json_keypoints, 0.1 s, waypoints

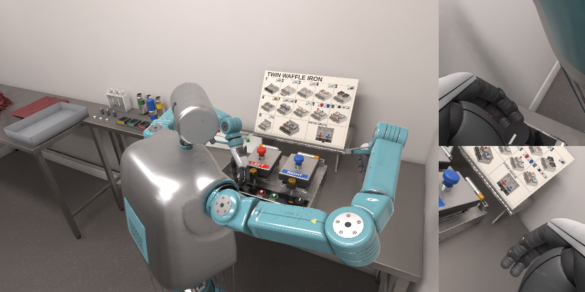R 494 -343 291, 0 0 -100, 77 64 0, 34, tips 15 22 125, 23 71 126, 6 71 125. L 300 56 119, -18 0 -98, 5 100 -1, 25, tips 15 -28 124, 24 -68 125, 7 -68 125. Base. Camera -252 -741 909, 43 72 -54, 82 -56 -9
{"right": {"points": [493.2, -343.2, 410.8, 472.8, -360.8, 290.7, 514.4, -325.8, 290.8], "thumb": [15.4, 21.8, 124.5], "index": [23.5, 71.0, 126.0], "middle": [6.4, 71.3, 125.4]}, "left": {"points": [321.0, 56.0, 237.5, 301.1, 79.0, 119.2, 298.7, 33.9, 119.5], "thumb": [14.8, -27.9, 124.0], "index": [24.2, -67.6, 124.9], "middle": [6.6, -68.5, 125.0]}, "base": [0.0, 0.0, 0.000]}

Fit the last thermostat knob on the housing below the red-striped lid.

{"right": {"points": [492.8, -343.3, 411.1, 472.1, -361.2, 291.1, 514.3, -325.7, 291.2], "thumb": [15.5, 21.7, 124.5], "middle": [6.4, 71.2, 125.4]}, "left": {"points": [323.5, 54.8, 238.1, 301.4, 72.0, 120.4, 299.4, 41.0, 120.3], "thumb": [16.5, -53.4, 115.0], "index": [22.3, -54.8, 121.0], "middle": [6.4, -55.3, 119.9]}, "base": [0.1, -0.2, 0.000]}
